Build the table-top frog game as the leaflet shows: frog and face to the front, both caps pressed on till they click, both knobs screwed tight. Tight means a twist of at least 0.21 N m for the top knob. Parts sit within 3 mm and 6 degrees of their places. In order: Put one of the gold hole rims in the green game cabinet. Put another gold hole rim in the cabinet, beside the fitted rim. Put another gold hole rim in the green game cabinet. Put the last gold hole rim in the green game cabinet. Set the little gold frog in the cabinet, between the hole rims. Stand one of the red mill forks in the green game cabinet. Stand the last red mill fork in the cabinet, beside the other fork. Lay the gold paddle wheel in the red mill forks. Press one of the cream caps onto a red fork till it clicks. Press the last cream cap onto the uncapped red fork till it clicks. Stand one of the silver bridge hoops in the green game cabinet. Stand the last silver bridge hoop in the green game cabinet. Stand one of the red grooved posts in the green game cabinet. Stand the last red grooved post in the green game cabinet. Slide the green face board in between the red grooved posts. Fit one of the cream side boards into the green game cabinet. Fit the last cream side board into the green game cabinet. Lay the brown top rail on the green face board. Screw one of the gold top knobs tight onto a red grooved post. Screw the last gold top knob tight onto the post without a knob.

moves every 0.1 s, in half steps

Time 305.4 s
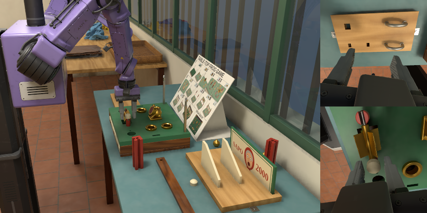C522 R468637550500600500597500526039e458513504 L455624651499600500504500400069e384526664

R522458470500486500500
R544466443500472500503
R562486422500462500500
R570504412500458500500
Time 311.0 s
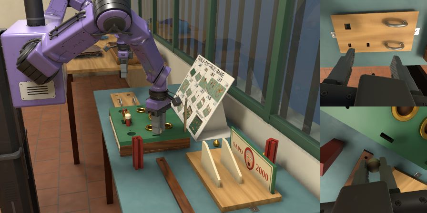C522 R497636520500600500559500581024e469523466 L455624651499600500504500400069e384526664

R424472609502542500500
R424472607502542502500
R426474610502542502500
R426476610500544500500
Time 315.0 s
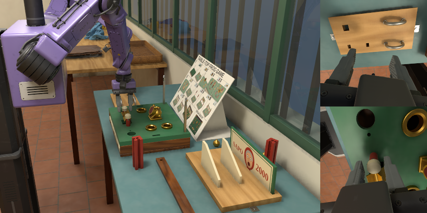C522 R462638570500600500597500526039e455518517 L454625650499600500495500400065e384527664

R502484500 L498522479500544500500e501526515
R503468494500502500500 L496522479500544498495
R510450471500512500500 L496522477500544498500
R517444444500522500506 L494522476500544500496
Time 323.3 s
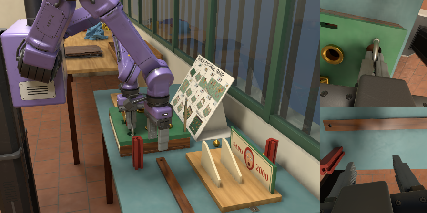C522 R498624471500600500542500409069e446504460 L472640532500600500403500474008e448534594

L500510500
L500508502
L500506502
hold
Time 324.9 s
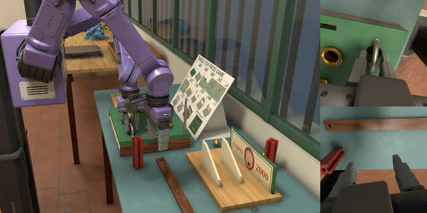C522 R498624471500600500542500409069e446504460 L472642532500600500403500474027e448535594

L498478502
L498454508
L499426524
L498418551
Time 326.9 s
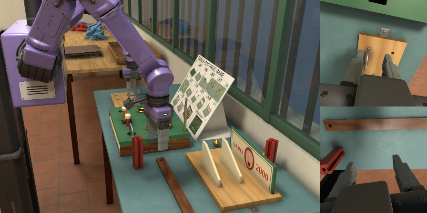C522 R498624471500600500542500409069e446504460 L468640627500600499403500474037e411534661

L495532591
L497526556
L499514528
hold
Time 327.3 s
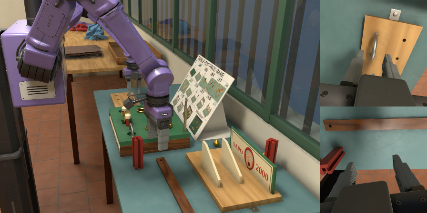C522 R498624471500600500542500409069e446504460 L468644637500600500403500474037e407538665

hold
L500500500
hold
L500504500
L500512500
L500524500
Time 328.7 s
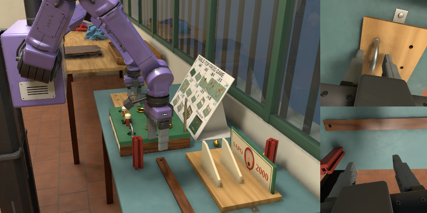C522 R498624471500600500542500409069e446504460 L468654637500600500403500474037e412543664

hold
hold
hold
hold
hold
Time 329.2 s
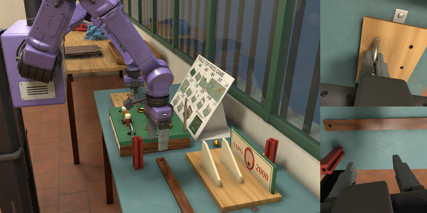C522 R498624471500600500542500409069e446504460 L468654637500600500403500474008e412543664

L500486500
L500468498
L498440489
L494422476
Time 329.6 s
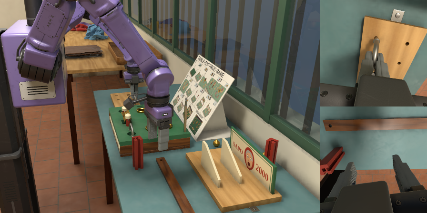C522 R498624471500600500542500409069e446504460 L468647636500600500403500474008e409540665

L488420447e479460494
L483432421
L479452400
L480466396
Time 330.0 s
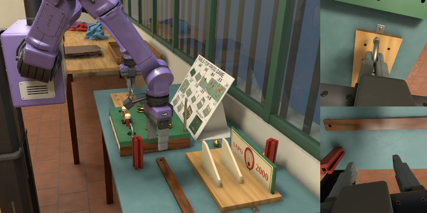C522 R498624471500600500542500409069e446504460 L465635622500600501403500474008e408532662

L480478404
L482484415e530476469
L480488413
L478492404
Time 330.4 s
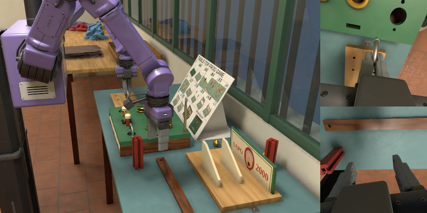C522 R498624471500600500542500409069e446504460 L461632606500600501403500474008e415527655

L478500396
L479510398e561484439
L483520421
L489524453
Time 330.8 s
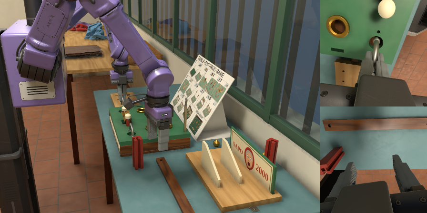C522 R498624471500600500542500409069e446504460 L458634589500600501403500474008e425523643

L496518481
L499510496
hold
hold
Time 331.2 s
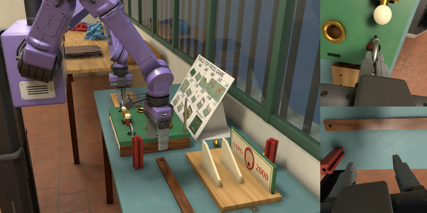C522 R498624471500600500542500409069e446504460 L457636588500600500403500474008e428524641

hold
L502502500
L502506502
L501510504
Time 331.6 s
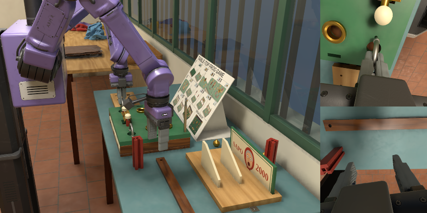C522 R498624471500600500542500409069e446504460 L458637588500600500403500474008e428524641

L500512502
L500512502
L500514500
L500514500
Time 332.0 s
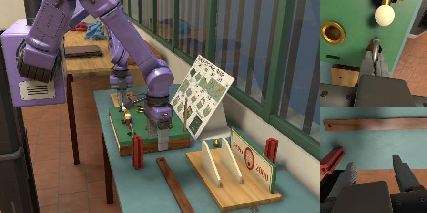C522 R498624471500600500542500409069e446504460 L458639588500600500403500474008e429525641

L500514500
L500512502
L500512502
L500510500
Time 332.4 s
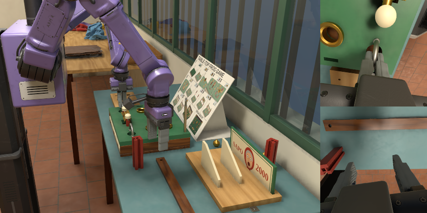C522 R498624471500600500542500409069e446504460 L458642588500600500403500474008e431526640

hold
hold
R493502513 L500502502498500500519
R484506528500500500495
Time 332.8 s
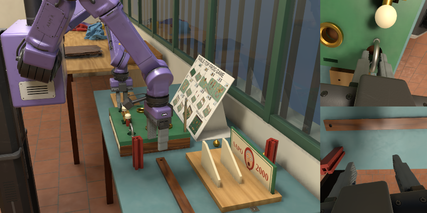C522 R497624472500600500542500409069e446503460 L458642588500600500403500474027e431527640

R467510555
R456514571498500500497 L500496500
R452514576 L498482500
R456514571500500500497 L499466504500498498500e477486512
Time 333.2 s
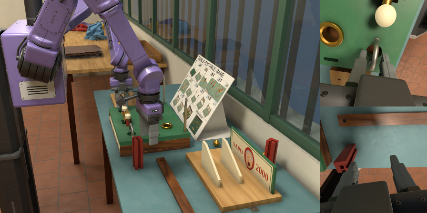C522 R490627484500600499542499409058e447501469 L458640588500600500403500474027e431526640

R455514573 L499452516500490500500
R452516576 L498448532500480500507
R456512567 L498458551500468500500
R468508551 L496472564500462500509
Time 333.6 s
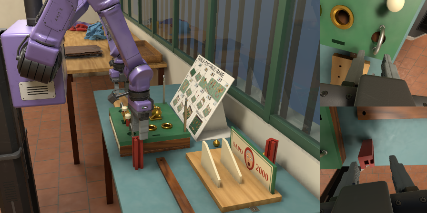C522 R482629497500600499542499409058e447500479 L457632595501600499408500461041e422522646

R484504528 L496484571500458500500e446492536
R494502511 L496486571502456502506e446496536
L498488571502456502500
L496490571502456500506
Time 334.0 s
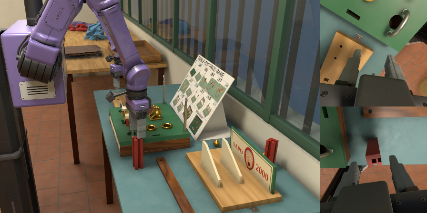C522 R481630499500600500542500409058e446500482 L457629607500600499422500437053e412521652

L497490569500458500500
L495492566502460500505
L498492561502462500500e460502519
L499492559502464500505e462502517
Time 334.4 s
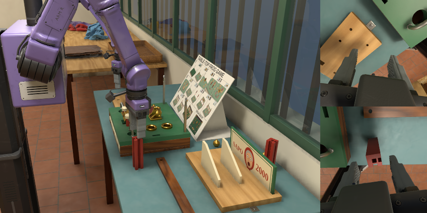C522 R481629499500600500542500409058e446500481 L456628619500600500440500420063e403520656

L499492559500464500500
L496492562500462500506
L495492566502460500500
L496492571502458500500
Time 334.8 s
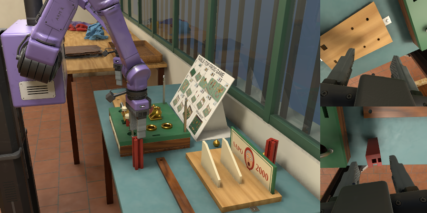C522 R481629499500600500542500409058e447500481 L456627631501600500461500408069e395521659

L498492571502456502500e466500508
L496492571500456502500
L496492571500456500500
L496490571502458500500
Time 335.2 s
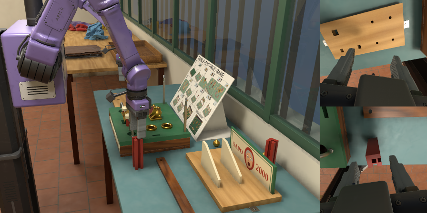C522 R481630499500600500542500409058e446500481 L455625644501600499488499401069e389521660

L497492558502466500500
L498494542502474500500
L500498522500486500500
L500498510
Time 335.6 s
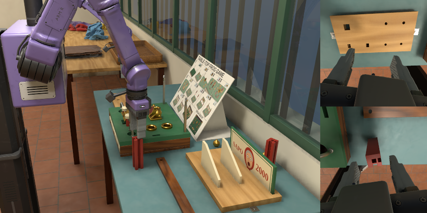C522 R481630499500600500542500409058e446500481 L455624651500600500503500400069e387520659

hold
hold
hold
R500514500
R498528500
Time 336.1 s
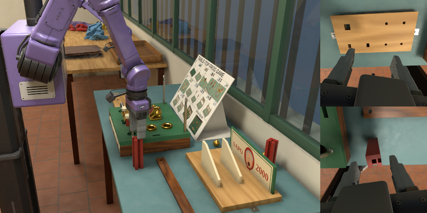C522 R481631499500600500542500409058e447500482 L455624651500600500503500400069e387520660

R498548498
R498558498
R498556498
R498544500
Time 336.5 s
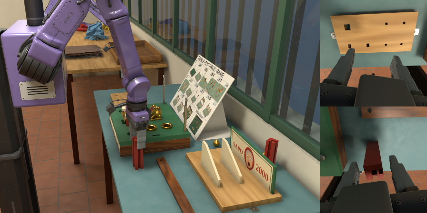C522 R481641499500600500542500409058e455506486 L455624651500600500503500400069e387520660

R498526500
hold
hold
R500498500500502500460
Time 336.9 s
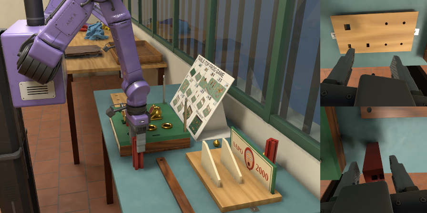C522 R480643499500600500542500409058e457508488 L455624651500600500503500400069e387520660

R500498500500502500460
R500500500500500500460
R500500500500500500490
R500500500500500500490
R500500500500500500490
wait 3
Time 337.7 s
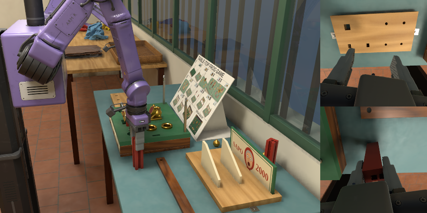C522 R480643499500600500542500409034e457508488 L455624651500600500503500400069e387520660

hold
R500484500
R503466505
R510440524500504500500
R515422548500508500500
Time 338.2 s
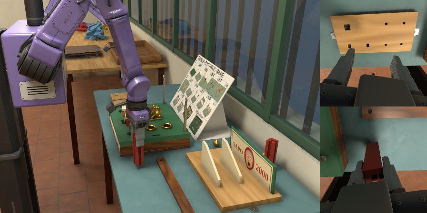C522 R481638500500600500541500409034e453504486 L455624651500600500503500400069e387520660

R521414571500512500500
R524416586500514500500
R524422596500516500500
R523426600502518502500
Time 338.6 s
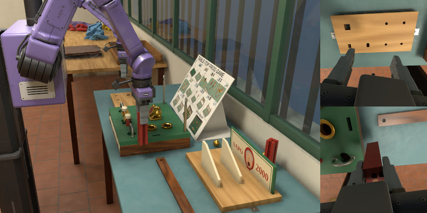C522 R485622514501600499533499406034e443499489 L455624651500600500503500400069e387520659

R521428602502518502500e478494528
R520430604502518500500e484498531
R518432605500518500500
R516434607500518500500
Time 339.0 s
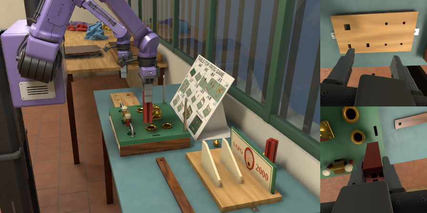C522 R489609533500600499522499402034e439498496 L455624651500600500503500400069e387520659

R511436608502516500500
R510436608502516500500e502510533
R506436607502518500500e514514523
R504436607500518500500e528518516
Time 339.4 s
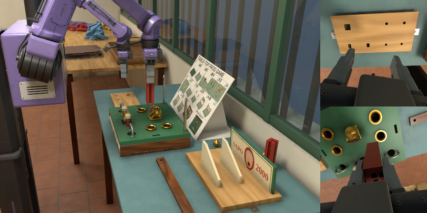C522 R490598553500600499511499401034e439500503 L455624651500600500503500400069e387520659

R502438604500518498500e531522520
R501442598502516498500e530524522
R499454579502514500500e522520523
R498468555e517516516 Le499504504
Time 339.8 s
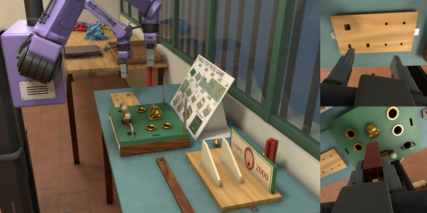C522 R491587571500600500501500400034e444504507 L455624651500600500503500400069e387520659

R499482528500504500500e511510508
hold
hold
hold
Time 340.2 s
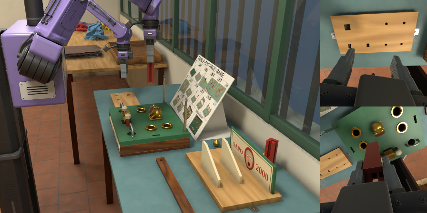C522 R490585574500600500499500400034e445505508 L455624651500600500503500400069e387520660

hold
B501500500
B509500500
B524500500
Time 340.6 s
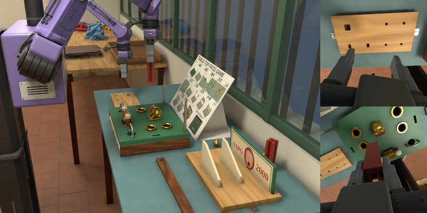C522 R491585574500600500499500400034e446505508 L455624651501600500503500400069e388520660

B540500501
B551500501
B554500501
B549500501
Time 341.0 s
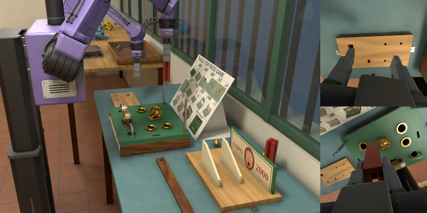C522 R510585579500600500499500400034e465505513 L475624656500600500503500400069e406520665

B537500501
B520500501
B505500507
B499500521
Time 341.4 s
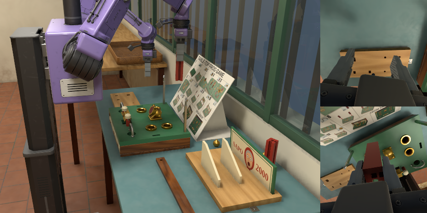C522 R520585582499600500500500400034e475505516 L484624659500600500504500400069e415520667

B499500539
R499500504 L497500503500498500500 B500500555
R502502507 B500500564
L499502504 B500500565
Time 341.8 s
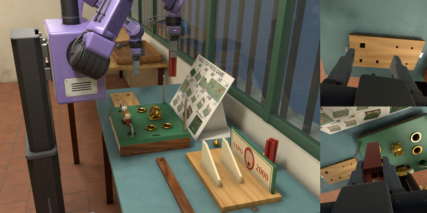C522 R513585598500600500514500401034e478505525 L466624668500600500519500402069e397520667

R496498501 B500500558
B500500545
L502498496 B500500527
R506500496
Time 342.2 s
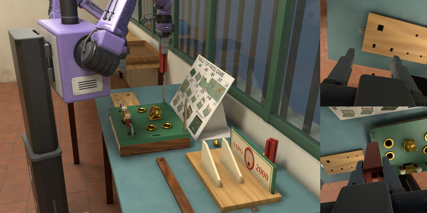C522 R504585611500600499527499404034e479505535 L448624675501600500532500405069e381520664

R507502495 L508500497
hold
hold
hold
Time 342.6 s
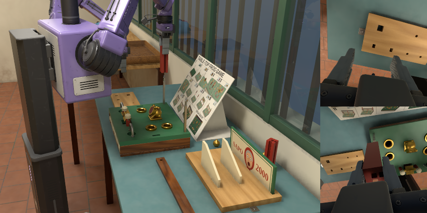C522 R505585611500600500527500404034e480505535 L449624675500600500532500405069e381520664

L497500501
hold
R502500501
hold
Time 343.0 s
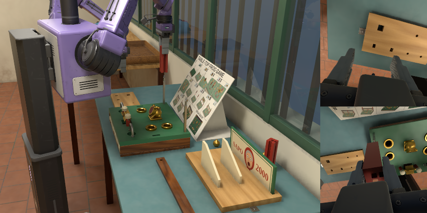C522 R505585611500600500527500404034e480505535 L449624675500600500532500405069e381520664

hold
hold
R501504498
R504510497
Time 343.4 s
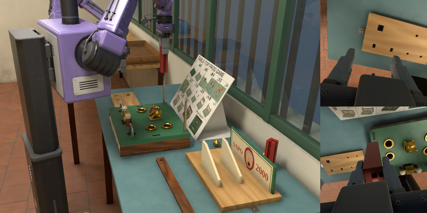C522 R505585611500600500527500404034e480505535 L449624675500600500532500405069e381520664

R507516495
R506516497500502500500
R504510497
hold
